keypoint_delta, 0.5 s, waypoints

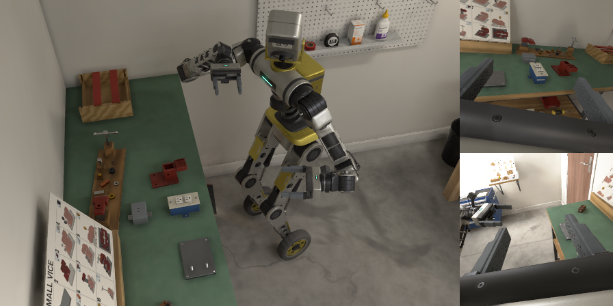R -2 1087 1388, 12 18 -98, -99 -7 -14, 75. L 196 1246 1084, -99 7 9, 9 4 99, 110. Base. Camera 1497, 0 71 70, 100 0 0

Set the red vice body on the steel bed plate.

R453587430378532475392555578 L500500500 B500500500
